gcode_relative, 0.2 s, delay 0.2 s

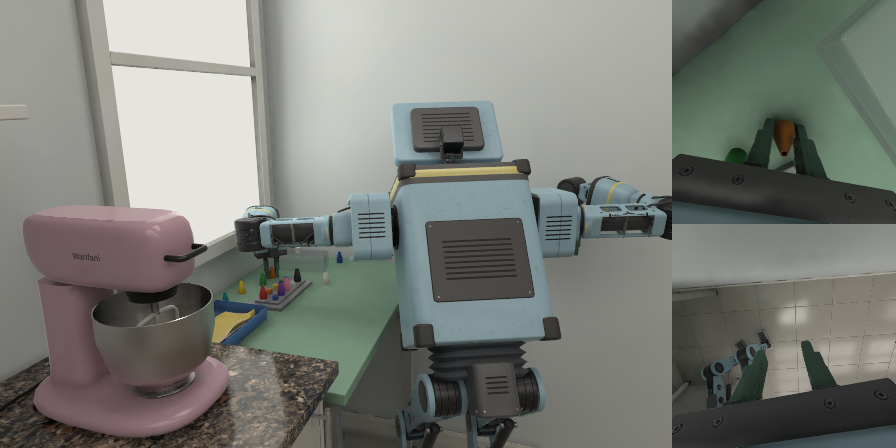R 262 -434 116, 0 0 -100, -25 -97 0, 42. L 465 551 13, 0 0 -100, 36 -93 0, 24. Base. Camera -1231 402 609, 97 -5 -24, -6 -100 -3

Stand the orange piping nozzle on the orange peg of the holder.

T2 G91 G1 X0.0 Y0.1 Z10.8 A0.0 B0.0 C0.0 S20.1
